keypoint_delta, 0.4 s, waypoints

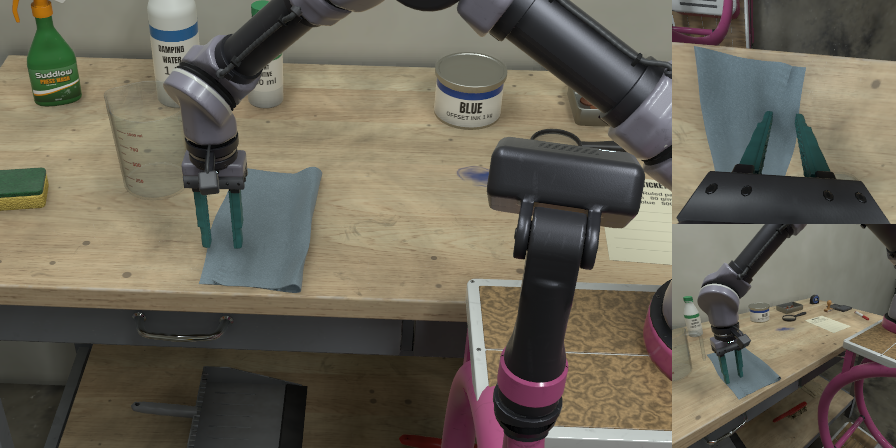R -153 884 1115, 2 100 0, -100 2 6, 33. Camera 1809, 0 61 79, 100 -1 0

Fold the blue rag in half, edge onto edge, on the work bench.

R503510500
